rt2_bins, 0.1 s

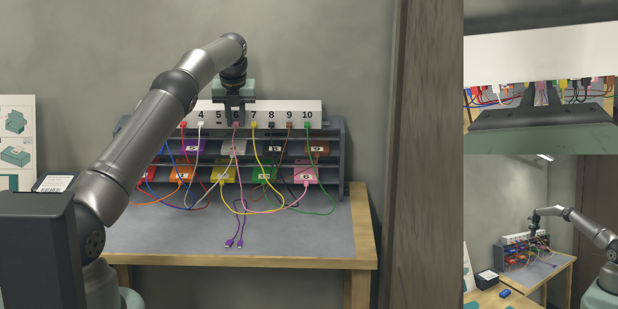R 766 -229 234, 25 0 -97, 0 -100 0, 23. Camera -1127 -411 978, 91 9 -40, 9 -100 -3

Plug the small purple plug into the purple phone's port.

0 123 128 132 128 128 124 216
